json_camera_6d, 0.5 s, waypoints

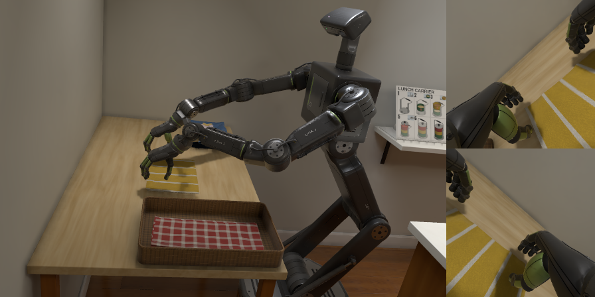R -268 16 1627, -17 92 35, -96 -8 -27, 52, tips 15 13 124, 21 80 125, 4 80 125, -12 81 122, -28 83 109. L -240 96 1435, -19 91 38, 98 17 8, 52, tips 15 -13 124, 21 -80 125, 4 -80 125, -13 -81 122, -28 -82 109. Base. Camera 722, 13 -92 -38
{"right": {"position": [-0.268, 0.016, 1.627], "rotation": [0.223, 0.379, -0.898, -0.959, -0.079, -0.271], "gripper": 0.052, "thumb": [0.015, 0.013, 0.124], "index": [0.021, 0.080, 0.125], "middle": [0.004, 0.080, 0.125], "ring": [-0.012, 0.081, 0.122], "little": [-0.028, 0.083, 0.109]}, "left": {"position": [-0.240, 0.096, 1.435], "rotation": [-0.007, -0.385, 0.923, 0.982, 0.173, 0.080], "gripper": 0.052, "thumb": [0.015, -0.013, 0.124], "index": [0.021, -0.080, 0.125], "middle": [0.004, -0.080, 0.125], "ring": [-0.013, -0.081, 0.122], "little": [-0.028, -0.082, 0.109]}, "base": [0.000, 0.000, 0.000]}

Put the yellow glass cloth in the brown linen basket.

{"right": {"position": [-0.256, 0.016, 1.625], "rotation": [0.182, 0.406, -0.895, -0.975, -0.044, -0.218], "gripper": 0.052, "thumb": [0.015, 0.013, 0.124], "index": [0.021, 0.080, 0.125], "middle": [0.004, 0.081, 0.125], "ring": [-0.012, 0.080, 0.122], "little": [-0.028, 0.083, 0.109]}, "left": {"position": [-0.228, 0.099, 1.428], "rotation": [-0.054, -0.383, 0.922, 0.990, 0.101, 0.100], "gripper": 0.053, "thumb": [0.015, -0.013, 0.124], "index": [0.021, -0.080, 0.125], "middle": [0.004, -0.081, 0.125], "ring": [-0.013, -0.081, 0.122], "little": [-0.027, -0.082, 0.109]}, "base": [0.000, 0.000, 0.000]}
